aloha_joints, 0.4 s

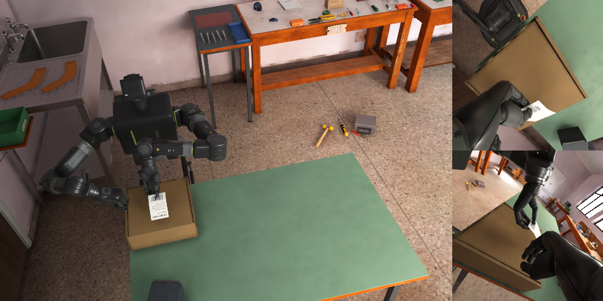R joints 77 45 -46 100 108 -83 -38, 474 -136 175, 1 17 -99, 2 99 17, 4, tips 15 38 124, 21 56 125, 4 56 125, -13 57 121, -28 59 109. L joints 105 19 -79 117 76 -99 -81, 461 23 182, 88 1 -48, 48 9 87, 0, tips 13 -45 122, 17 -54 126, 4 -57 126, -13 -65 122, -27 -67 109. Torso joints 190. Base. Camera 1657 236 1499, -73 7 -68, 17 98 -8
[1.826, 0.339, -1.377, 2.045, 1.326, -1.736, -1.410, 0.00, 0.013, -0.045, 0.122, 0.017, -0.054, 0.126, 0.004, -0.057, 0.126, -0.013, -0.065, 0.122, -0.027, -0.067, 0.109, 1.346, 0.790, -0.804, 1.739, 1.885, -1.448, -0.656, 0.04, 0.015, 0.038, 0.124, 0.021, 0.056, 0.125, 0.004, 0.056, 0.125, -0.013, 0.057, 0.121, -0.028, 0.059, 0.109, 0.190, 0.000, 0.000, 0.000]

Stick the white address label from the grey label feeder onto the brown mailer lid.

[1.875, 0.312, -1.408, 2.161, 1.403, -1.732, -1.232, 0.00, 0.019, -0.067, 0.112, 0.019, -0.041, 0.121, 0.004, -0.053, 0.124, -0.013, -0.065, 0.122, -0.027, -0.067, 0.109, 1.374, 0.716, -0.839, 1.661, 1.888, -1.505, -0.719, 0.03, 0.015, 0.038, 0.124, 0.021, 0.057, 0.125, 0.004, 0.057, 0.125, -0.013, 0.057, 0.121, -0.028, 0.060, 0.109, 0.191, 0.000, 0.000, 0.000]
